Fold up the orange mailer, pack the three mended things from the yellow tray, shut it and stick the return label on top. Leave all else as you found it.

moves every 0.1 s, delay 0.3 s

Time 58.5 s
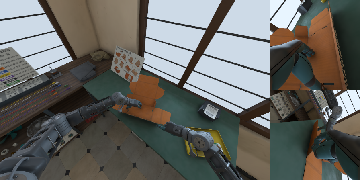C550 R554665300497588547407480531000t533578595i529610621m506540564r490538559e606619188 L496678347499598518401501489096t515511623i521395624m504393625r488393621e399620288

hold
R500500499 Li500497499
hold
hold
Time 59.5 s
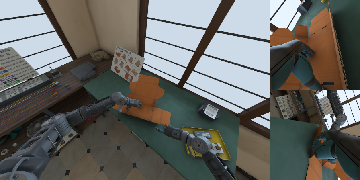C550 R553668300494585553405479523000t533578595i529610621m506540564r490538559e605621186 L496678347499598518401501489096t515511622i521393624m504393625r488393621e399620288

hold
R500500499 Lm499503501
hold
hold
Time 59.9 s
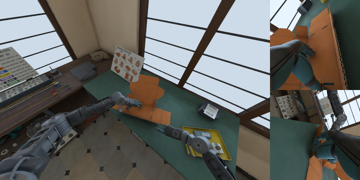C550 R553668300494585553405479522000t533578595i529610621m506540564r490538559e605621186 L496678347499598518401501489096t515511622i521394624m504393626r488393621e399620288

hold
Lm500503501
Lm500504500
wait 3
R501504501 Li500501501
R503508505
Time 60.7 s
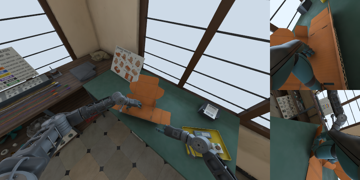C550 R553668299494585553405479522000t533578595i529610621m506540564r490538559e605621186 L496678347499598518401501489096t515511622i521394624m504393625r488393621e399620288

R505516510
R508521516
R510521522
R513514527 Lm499504502
R511503531
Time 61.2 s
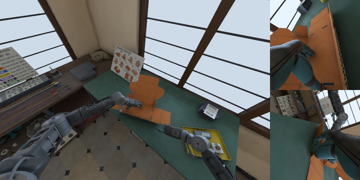C550 R554673303494585553405479522000t533578595i529610621m506540564r490538559e602624189 L496678347499598518401501489096t515511622i521395624m504393625r488393621e399620288

R507493533
R497487533
R487486531500501500500 Lm500504501
R475488523i498501500e491495524 Li501499500
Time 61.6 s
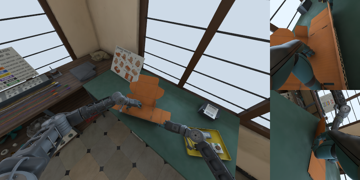C550 R558677314493585553405479521000t533578595i529610621m506540564r490538559e597625200 L496678347499598518401501489096t515511622i521395624m504394625r488393621e399620288

R467490514e493496517
R463495502 Lt502496501i501499500m501504501
R462499494i499502499
R465506485i500503499
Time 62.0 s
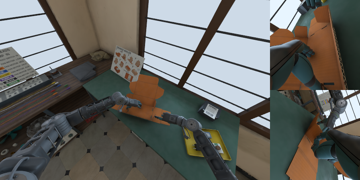C550 R552672325494585553405479522000t533578595i529608622m506540564r490538559e593624210 L496678347499598518401501489096t516511622i521395624m503394625r488393621e399620288

R471508483 Li500499500
R490503494i501503499
R511494510
R532484521498502501500 Lm501504501
